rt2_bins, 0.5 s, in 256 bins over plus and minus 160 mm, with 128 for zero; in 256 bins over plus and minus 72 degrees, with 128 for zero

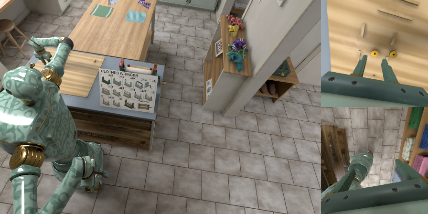R 341 -331 273, 1 0 -100, 0 -100 0, 110. L -144 664 74, -1 -1 -100, 97 -24 0, 40. Base. Camera 561 -538 1219, 14 53 -84, 99 -12 9

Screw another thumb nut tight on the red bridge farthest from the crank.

0 128 128 128 128 128 128 0 129 128 96 128 128 128 163 128 128 128
